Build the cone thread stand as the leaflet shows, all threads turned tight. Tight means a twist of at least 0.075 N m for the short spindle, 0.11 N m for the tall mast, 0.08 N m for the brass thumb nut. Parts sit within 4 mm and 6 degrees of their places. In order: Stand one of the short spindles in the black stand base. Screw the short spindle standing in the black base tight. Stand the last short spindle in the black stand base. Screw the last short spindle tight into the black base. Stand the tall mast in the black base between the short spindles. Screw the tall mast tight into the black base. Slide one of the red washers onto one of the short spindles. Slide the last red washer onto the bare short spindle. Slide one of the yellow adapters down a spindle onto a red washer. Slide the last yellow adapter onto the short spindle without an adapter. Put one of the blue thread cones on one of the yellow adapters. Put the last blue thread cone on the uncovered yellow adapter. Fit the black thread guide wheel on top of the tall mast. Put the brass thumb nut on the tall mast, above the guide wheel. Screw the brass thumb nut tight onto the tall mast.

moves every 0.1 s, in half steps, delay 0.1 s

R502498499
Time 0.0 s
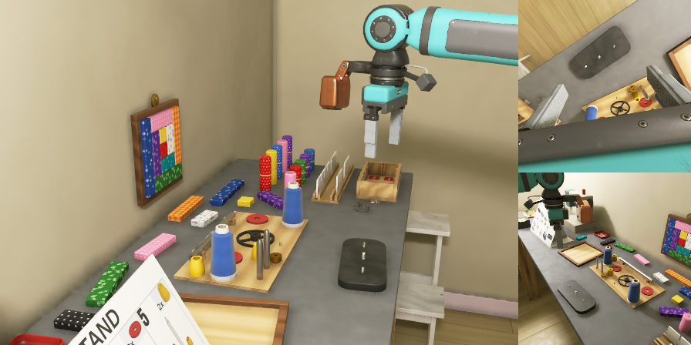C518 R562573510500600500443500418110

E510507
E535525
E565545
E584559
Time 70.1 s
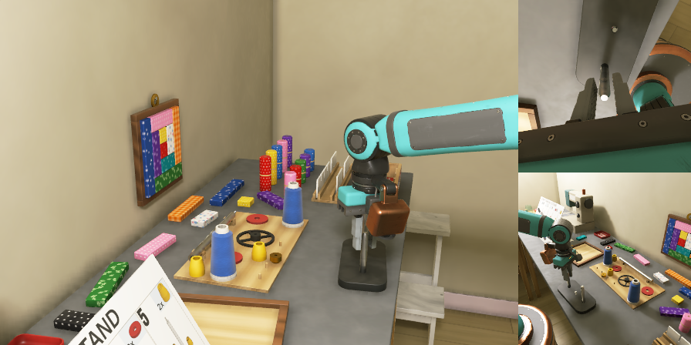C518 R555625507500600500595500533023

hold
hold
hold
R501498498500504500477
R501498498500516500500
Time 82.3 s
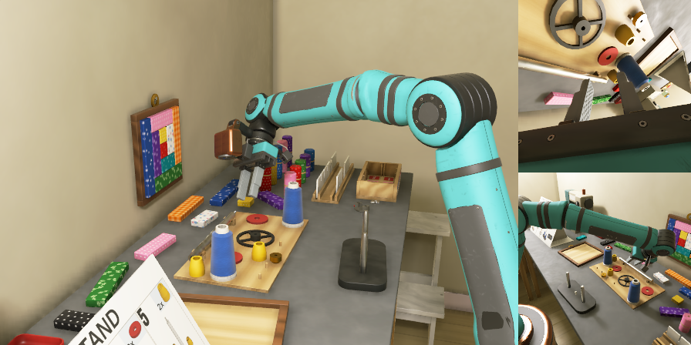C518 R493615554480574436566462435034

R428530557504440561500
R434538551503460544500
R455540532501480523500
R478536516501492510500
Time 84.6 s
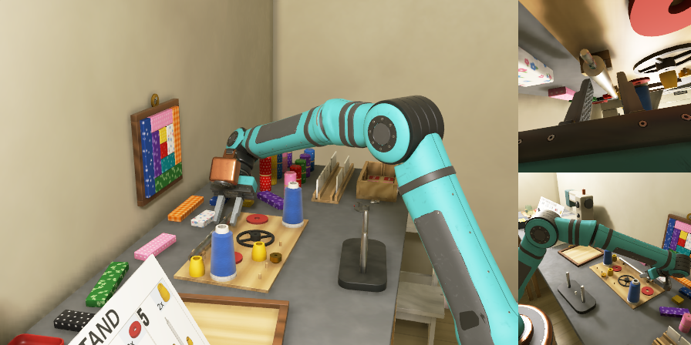C518 R479637566478567429595500470034

hold
R501498497
hold
R501498497500500500466
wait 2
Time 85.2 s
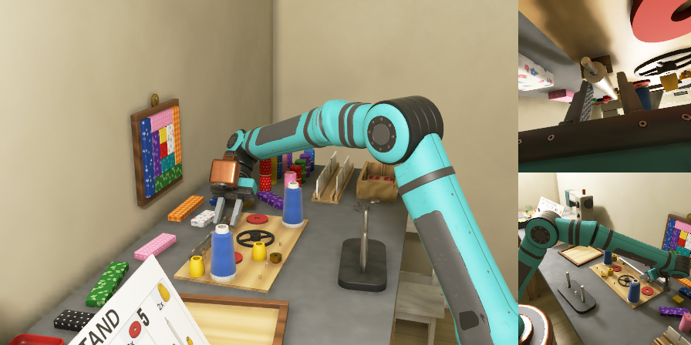C518 R479638566478567429595500470031

hold
R501494497
R501474497
R503446497
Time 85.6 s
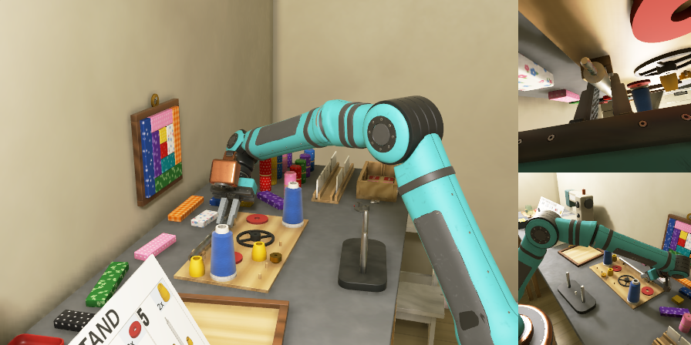C518 R479638566478567429595500470017

R518408498
R539384498
R570374495
R595378487
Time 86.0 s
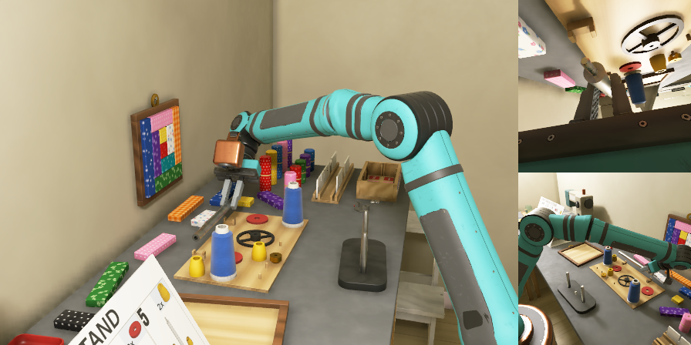C518 R483623566478567429595500470017

R612388476503500501500
R620398460507498502500
R617412444526494504500
R609422433547490509500
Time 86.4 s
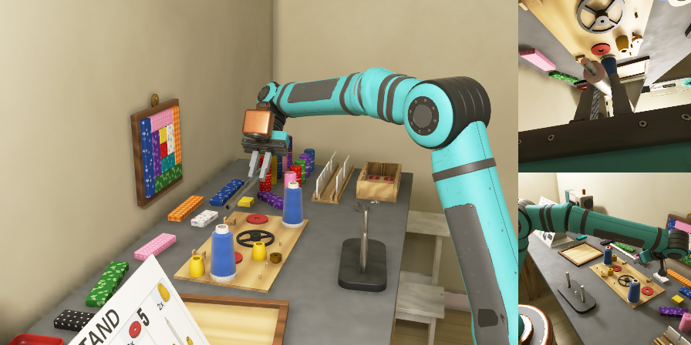C518 R499606563477568430595501470017

R596436429568486511500
R584446435578484511500
R574452440583482510500
R572454442585478507500
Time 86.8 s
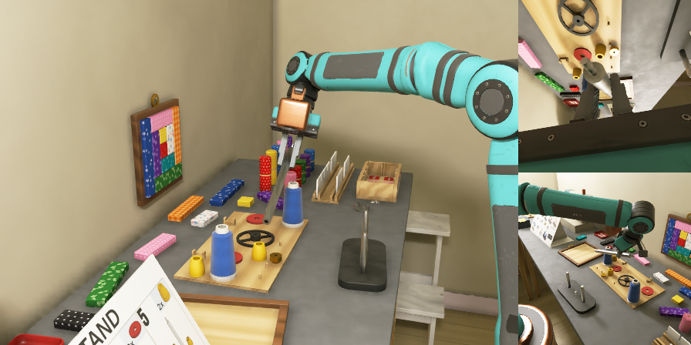C518 R518594551477589461597517482017

R574452440585478503500
R577450440588476499500
R578448439588476497500
R582444441590476493500
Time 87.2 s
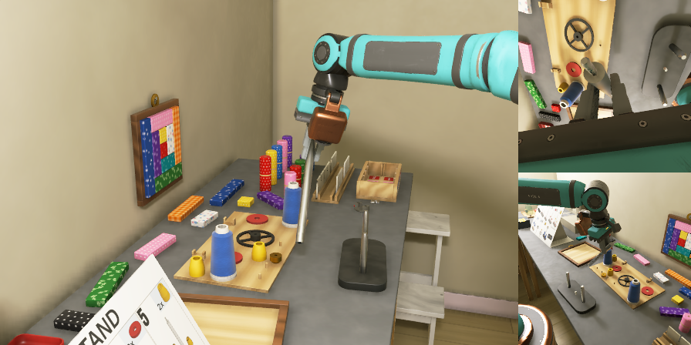C518 R531586541477597508597522506017

R589442436587478491500
R596440433583480487500
R598450434566484490500
R594470436543490493500
